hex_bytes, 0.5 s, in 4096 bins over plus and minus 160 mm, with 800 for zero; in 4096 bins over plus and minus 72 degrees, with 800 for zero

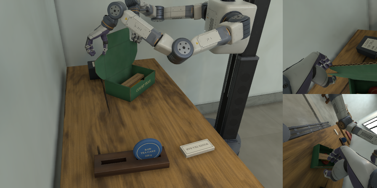R -29 386 1270, -22 97 -12, 49 0 -87, 33, tips 15 23 125, 21 70 126, 4 71 125, -12 72 122, -28 74 109. L -205 370 1019, 0 100 0, 100 0 -8, 34, tips 15 -22 125, 21 -71 125, 4 -71 125, -13 -72 121, -27 -74 109. Base. Camera 607, 0 51 86, 100 0 0

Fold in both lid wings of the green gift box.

8708069AF8027FC7FFCB780284D7F28007C77F98007CB7F98007BE8007FE7B68018058069BD80280C7F9CB28087A47F280083F7F98008367F98008428007FF84F800800800800
